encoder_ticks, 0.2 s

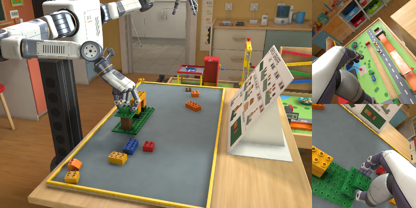R joints 105 97 -111 115 -111 52 -151, 463 -471 99, 0 0 -100, 100 -6 0, 34, tips 14 22 125, 24 71 126, 6 72 125, -10 43 56, -22 42 51. L joints 101 62 -68 107 78 -92 42, 538 301 338, 0 0 -100, -100 0 0, 96, tips 15 12 123, 21 -106 124, 4 -106 125, -13 -107 122, -28 -104 102. Torso joints 615. Camera 807 -1339 517, -24 88 -40, 97 25 -1
3245,3151,783,3360,784,2636,328,34,14,22,125,24,71,126,6,72,125,-10,43,56,-22,42,51,3195,2757,1278,3268,2939,997,2530,96,15,12,123,21,-106,124,4,-106,125,-13,-107,122,-28,-104,102,615

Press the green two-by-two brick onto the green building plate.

3255,3153,807,3364,803,2665,316,47,15,16,125,24,77,126,6,77,125,-10,41,62,-21,39,56,3195,2757,1278,3269,2939,997,2531,96,15,12,123,21,-106,124,4,-106,125,-13,-107,122,-28,-104,102,615
